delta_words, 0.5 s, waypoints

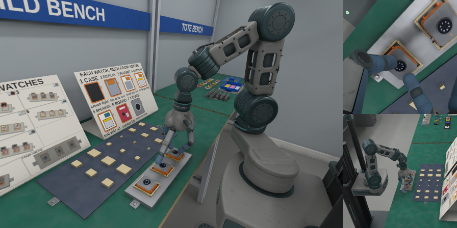R 54 398 556, -2 100 -3, -87 0 49, 21, tips 0 -19 157, 123 0 139, 0 20 157, -123 0 139. Base. Camera 1253, 4 42 90, 100 -9 0

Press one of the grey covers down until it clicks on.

R left 1 down 11 tipaway 2 tipright 1 close 4t500501500i501500499m500498500r499500499
